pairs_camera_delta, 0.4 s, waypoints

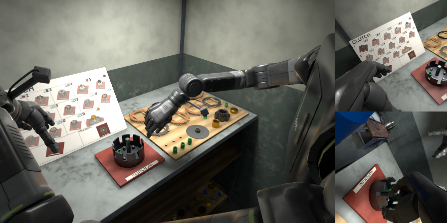R -52 79 780, -37 67 64, -66 30 -69, 16, tips 15 25 125, 15 69 126, 7 43 74, -10 40 66, -22 39 60. L -296 59 533, 28 71 64, 52 46 -73, 96, tips 15 12 123, 21 -106 124, 4 -106 125, -13 -107 122, -28 -104 102. Base. Camera 1349, 2 -85 -52

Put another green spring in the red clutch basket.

R: position x=+84 y=+38 z=+37 rotation rx=+0.2 ry=+22.1 rz=+6.0 grip=-1 thumb thumb_x=+0 thumb_y=+0 thumb_z=+0 index index_x=+0 index_y=+0 index_z=+0 middle middle_x=+0 middle_y=+0 middle_z=+0 ring ring_x=+0 ring_y=+0 ring_z=+0 little little_x=+0 little_y=+0 little_z=+0 | L: position x=+0 y=+0 z=+0 | base forward=+0 left=+0 turn_left=+0.0
